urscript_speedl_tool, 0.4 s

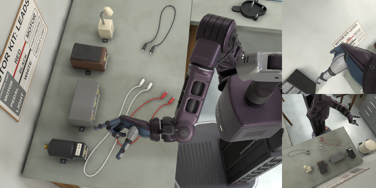R -108 803 231, -78 6 -62, -63 -5 78, 60, tips 13 -11 103, 13 88 104, 5 37 63, -8 34 59, -18 33 53. Base. Camera 2079, -2 91 41, 100 3 0

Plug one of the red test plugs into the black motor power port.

speedl(in_tool([-0.034, 0.067, -0.009, -0.16, 0.00, 0.38]), a=5)
rq_move(64)
set_thumb([0.000, 0.000, 0.000])
set_index([0.000, 0.000, 0.000])
set_middle([0.000, 0.000, 0.000])
set_ring([0.000, 0.000, -0.004])
set_little([0.002, -0.001, -0.005])
set_base([0.000, 0.000, 0.000])
